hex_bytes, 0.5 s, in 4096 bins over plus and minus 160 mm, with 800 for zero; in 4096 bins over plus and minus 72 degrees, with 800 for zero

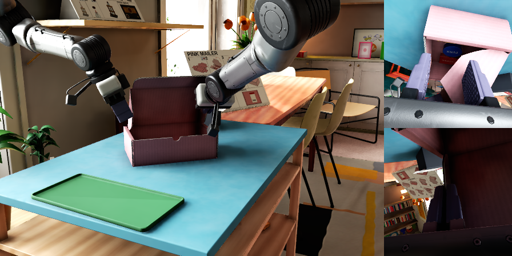R 43 199 1039, -22 50 84, -97 -4 -23, 2. L -179 204 963, 40 91 12, -28 0 96, 45. Base. Camera 341, 0 25 97, 100 0 0

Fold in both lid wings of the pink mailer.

9E97D681B7D26087E2FFF8A8746951800800800859800800800
